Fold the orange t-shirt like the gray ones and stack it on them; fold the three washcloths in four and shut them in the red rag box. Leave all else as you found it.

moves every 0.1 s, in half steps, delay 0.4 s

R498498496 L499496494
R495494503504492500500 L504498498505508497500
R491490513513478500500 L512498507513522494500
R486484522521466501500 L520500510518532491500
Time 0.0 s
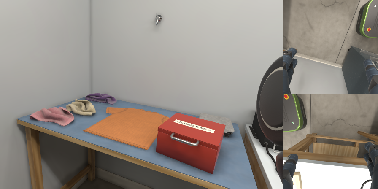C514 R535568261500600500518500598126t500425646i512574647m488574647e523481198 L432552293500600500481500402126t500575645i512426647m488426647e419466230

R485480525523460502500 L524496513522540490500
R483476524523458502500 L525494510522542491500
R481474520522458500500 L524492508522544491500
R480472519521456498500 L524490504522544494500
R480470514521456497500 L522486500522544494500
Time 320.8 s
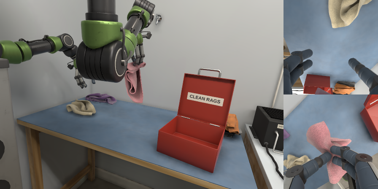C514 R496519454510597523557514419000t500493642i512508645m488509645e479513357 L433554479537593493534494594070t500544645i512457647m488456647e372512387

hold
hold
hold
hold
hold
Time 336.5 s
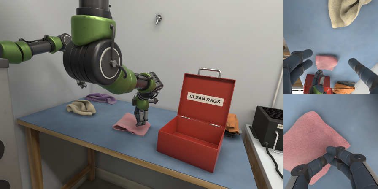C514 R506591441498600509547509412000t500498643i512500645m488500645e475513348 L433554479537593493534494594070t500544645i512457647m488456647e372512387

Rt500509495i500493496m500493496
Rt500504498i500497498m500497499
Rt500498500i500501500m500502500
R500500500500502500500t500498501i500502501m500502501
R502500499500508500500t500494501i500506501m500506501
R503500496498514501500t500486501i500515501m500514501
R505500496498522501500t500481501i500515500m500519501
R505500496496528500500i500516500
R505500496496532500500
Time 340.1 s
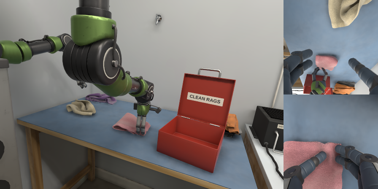C514 R509599440500600501483501401013t500484646i512515647m488514647e476513347 L433554479537593493534494594070t500544645i512457647m488456647e373512387

R500504496t500506500i500494500m500494500
Rt500504499i500494499m500494499
Rt500501499i500493499m500497499
Ri500493499
Ri500493499m500498499
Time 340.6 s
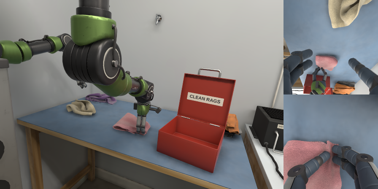C514 R509599440500600501483501401002t500490646i512510647m488509647e476513347 L433554479537593493534494594070t500544645i512457647m488456647e373512387

Rt500507497i500495498m500494498
Rt500517492i500489494m500487494
Rt500525486i500482490m500481490
Rt500527484i500480489m500479489
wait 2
R497484499499498498500
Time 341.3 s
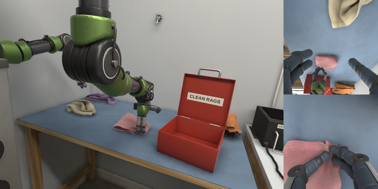C514 R509599440500600501483501401000t500490646i512506647m488507647e476513347 L433554479537593493534494594070t500544645i512457647m488456647e373512387

R494466501497496495500
R492446506498494492500
R491434509500494491500t500525486
R488426512502492490500
R487420515501492488500
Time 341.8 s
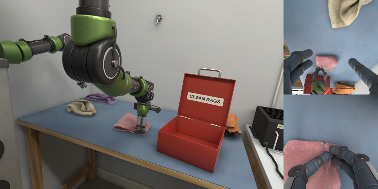C514 R509597440501600500484500401000t500492645i512505646m488506646e475513347 L433554479537593493534494594070t500544645i512457647m488456647e373512387

R485414519502490486500
R483410524501490484500
R481408529501488484500
R479404535500488482500
R475402539500488482500
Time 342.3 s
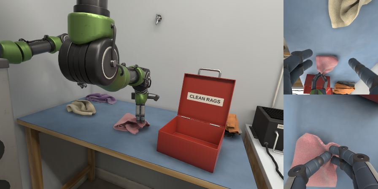C514 R507583443508600501489502401000t500492645i512505646m488506646e475513344 L433554479537593493534494594070t500544645i512457647m488456647e372512387

R472398543501488479500
R472396547501486479500
R471396550501486479500
R471396550502486481500
R471394550500488482500
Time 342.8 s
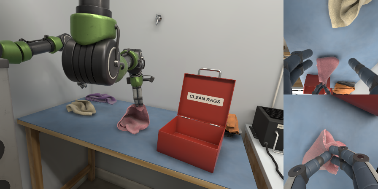C514 R503564450521598502498503400000t500492645i512505646m488506646e476513346 L433554479537593493534494594070t500544645i512457647m488456647e372512387

R471394550501490484500
R473396549500490487500
R473396549501490488500
R473398549501492488500
R475402550501492488500
